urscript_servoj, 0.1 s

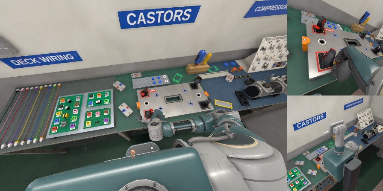R joints 24 46 -90 128 -15 -99 128, 315 -118 45, 17 11 -98, 78 -62 7, 0, tips 18 35 106, 19 57 108, 7 43 71, -10 40 64, -21 40 58. Torso joints 793. Base. Head -10 60. Camera 117 -15 718, 49 -9 -87, -17 -98 0
servoj([0.4210, 0.8089, -1.5703, 2.2330, -0.2632, -1.7202, 2.2289])
rq_move(254)
set_thumb([0.018, 0.035, 0.106])
set_index([0.019, 0.057, 0.108])
set_middle([0.007, 0.043, 0.071])
set_ring([-0.010, 0.040, 0.064])
set_little([-0.021, 0.040, 0.058])
set_torso([0.793])
set_base([0.000, 0.000, 0.0000])
set_head([-0.1751, 1.0459])

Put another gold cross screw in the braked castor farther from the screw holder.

rq_move(255)
set_thumb([0.017, 0.036, 0.105])
set_index([0.019, 0.056, 0.107])
set_middle([0.007, 0.043, 0.072])
set_base([0.000, 0.000, 0.0001])
set_head([-0.1732, 1.0445])
